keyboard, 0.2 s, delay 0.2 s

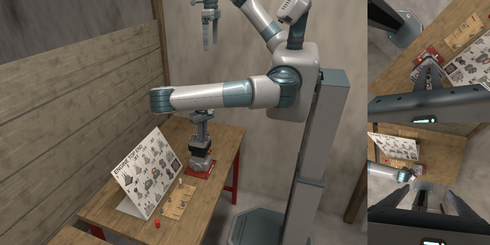R 120 272 1228, 0 100 0, 41 0 91, 128. L 57 736 1080, 0 100 0, -85 0 -53, 13. Base. Camera 977, -3 50 86, 100 6 0

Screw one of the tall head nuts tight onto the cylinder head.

L> e7 x13
